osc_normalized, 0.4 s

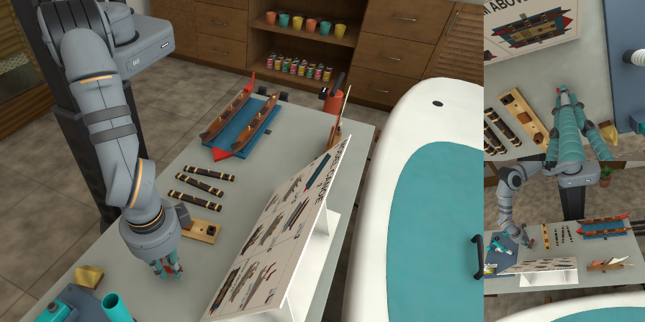R 492 -387 37, 4 7 -100, 45 -89 -4, 19. Base. Camera 769 -628 685, -31 66 -68, 90 44 2

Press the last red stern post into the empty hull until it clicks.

[0.118, 0.579, 0.148, 0.238, -0.188, 0.181, 1.00, 0.000, 0.000, 0.000]
